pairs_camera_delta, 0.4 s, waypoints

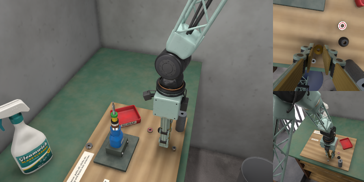R 109 181 840, 1 79 61, 31 -59 75, 24. Camera 727, 0 -78 -62

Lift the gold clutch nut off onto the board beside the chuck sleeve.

position x=+1 y=+14 z=+10 rotation rx=+0.2 ry=+0.0 rz=+0.2 grip=-24
